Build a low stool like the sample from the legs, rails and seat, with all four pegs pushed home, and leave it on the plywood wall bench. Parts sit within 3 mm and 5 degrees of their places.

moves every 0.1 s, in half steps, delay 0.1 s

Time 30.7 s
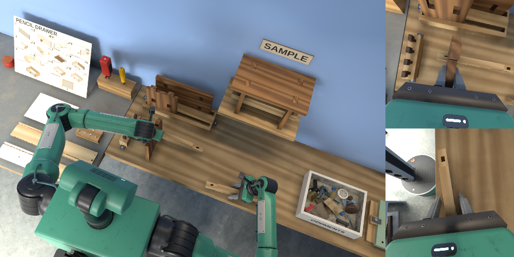C561 R583883374446584512525502597045e600838275 L491854432515590541594500465018e393821430

R497496499500500500460
R499498498500500500461
hold
hold
hold
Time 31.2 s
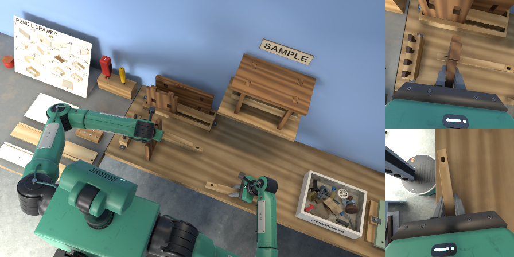C561 R583882374447584511525503597022e600838275 L491854432515590541594500465018e394821430

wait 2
R494476501
R487454505
R466454518e503504519
R443470530502502499500e495522530
R422482541503504501500e489534542
R410484548503506501500e484538551
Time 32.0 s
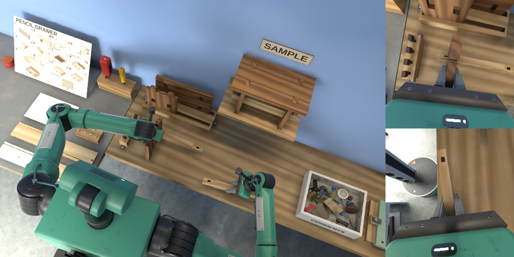C561 R577875377447584512525502597022e601839279 L491854432515590541594500465018e394821430

R403486552501506502500e480544560
R401488553e478546569
R404488553502504499500e472546571
R404488553502506499500e467544574
R401486553503506501500e463542576
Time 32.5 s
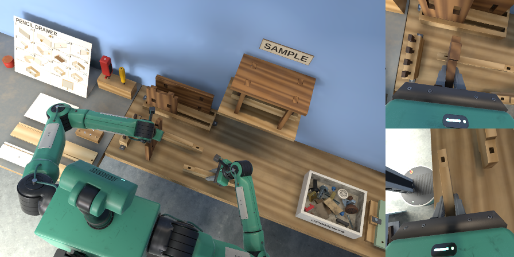C561 R553873391448584515530502596022e596849294 L491854432515590541594500465018e394821430

R403488552503506501500e460540578
R408488549e457536577
R413488546503504501500e457532573
R426492535e461524559
R444496523
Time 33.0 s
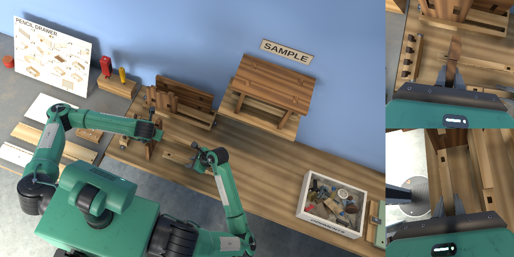C561 R529870405449584518534500594022e585859314 L491854432515590541594500465018e394821430

R469496510
hold
hold
hold
hold
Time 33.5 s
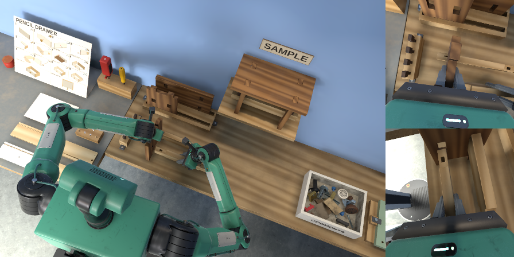C561 R521870408448583519534500594022e581861319 L491854432515590541594500465018e394821430

R486496503497502499500
R472496508
R466496509497502499500
R468498508
R464498510
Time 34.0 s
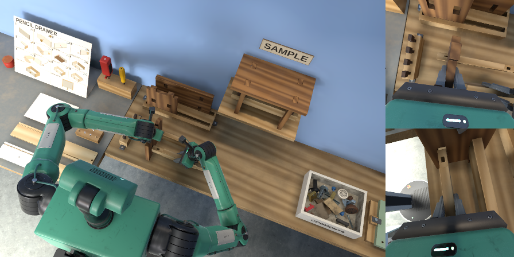C561 R517870409449584518535501594022e579862322 L491854432515590541594500465018e394821430

R456498514
R450498517
R449498518e464512535
R467498511
R488498502
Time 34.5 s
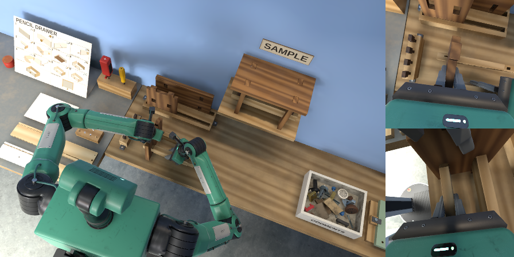C561 R506870413449584518536501593022e573864330 L491854432515590541594500465018e394821430

hold
hold
hold
R497498499500500500520
hold
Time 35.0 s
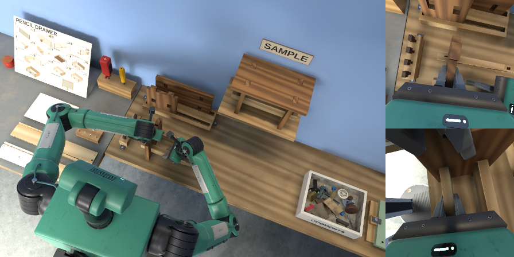C561 R505870414449584518536501593022e572865331 L491854432515590541594501465018e394821430

hold
hold
hold
hold
R507474496
R515450494
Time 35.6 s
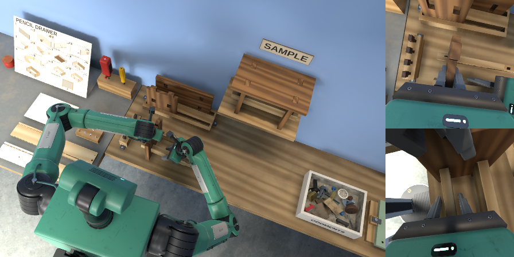C561 R504869414449584518536501593042e572865331 L491854432515590541594501465018e394821430

R517434498
R513434507500500500503
R506442528499500498500e495476555
R499450550498500496504e496466570
R491452573500500496500e490456584
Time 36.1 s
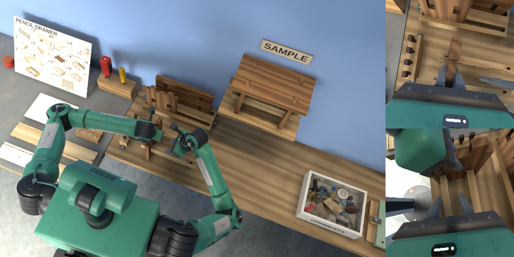C561 R508854417449584518536501593048e574859339 L491854432514590541594501465018e394821430

R489450590500500496500e484446594
R485448599500498496500e489428599
R486448602499500494500e487420595
R489450603499500494500e473426589
R487454604499500494500e456432584
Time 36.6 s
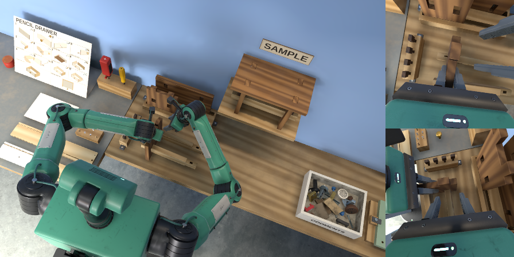C561 R505842442454587517535501594048e572844362 L491854432515590541594501465018e394821430

R487454604501500493500e450430581
R487456604501500493500
R487472604500500496500
R489492603500500496500
R490512584
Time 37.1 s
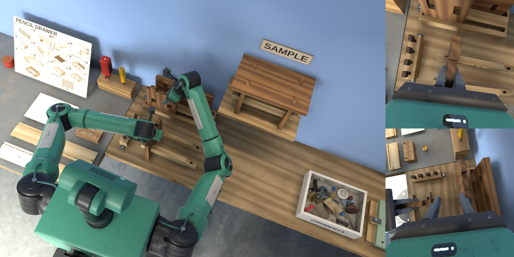C561 R502833470458589515535501594048e559825383 L491854432515590541594500465018e394821430

R493520560
R496518531
hold
hold
R501500497
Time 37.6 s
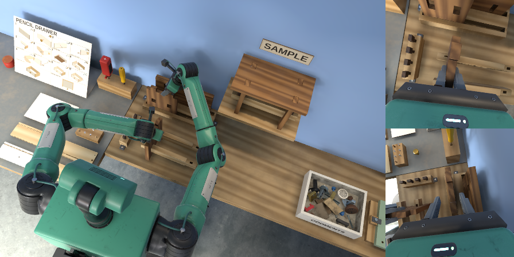C561 R501836481459590515535500594048e551817389 L490854432515590541594500465018e394821430

hold
hold
hold
R497524504
R493550508499502498500
R487562509e475522500
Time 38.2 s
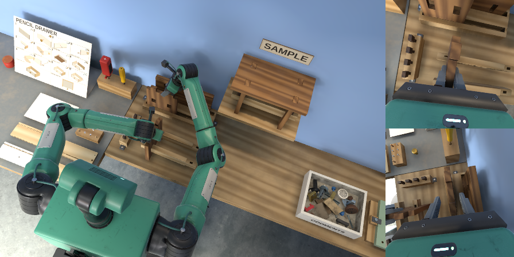C561 R501839481459590515535500594048e551818389 L490854432515590541594500465018e394821430

R481556508e473522501
R480550506
R482540505
R490524503
hold
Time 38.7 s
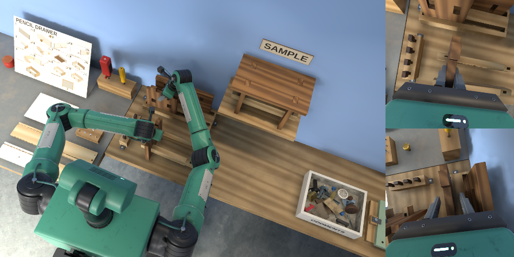C561 R497853484460590515535501594048e546823389 L490854432515590541594500465018e394821430

hold
R501496497500500500460
R501498497500500500460
R499498498500500500464
hold
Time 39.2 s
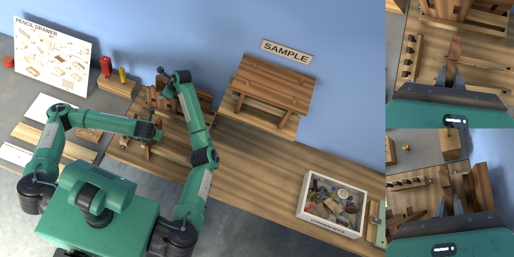C561 R497853484460590515535500594018e546823389 L490854432515590541594500465018e394821430

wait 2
R499474498 L498504496498500496500
R500448496502502499500 L496504497
R503430489502506499500 L496504497497500495500
R510432481502510499500 L496504497
R518440470501516502500 L496504497497500495500
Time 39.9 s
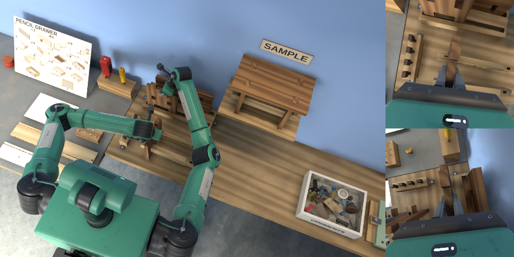C561 R497845483460591516537500593018e547820389 L490854432516590540594498465018e392821430

R523452458501524502500e533520480 L496504497
R528458447500532500500e540528472 L496504497497500495500
R533456439500536500500 L496504497497500495500
R537454437500536500500 L495504498497500495500
R539458436499538503500
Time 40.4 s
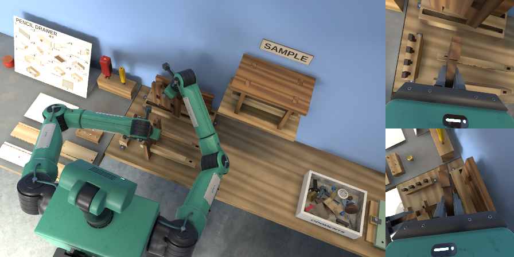C561 R503832473465590525558499582018e557824384 L489854433519590539594495465018e389822429

R539462436498538501500 L496504497498500496500
R541468437500538500500e548506468
R543472436500538500500e564488464
R547476434500538500500e576476460
R549480435500538500500e572474457
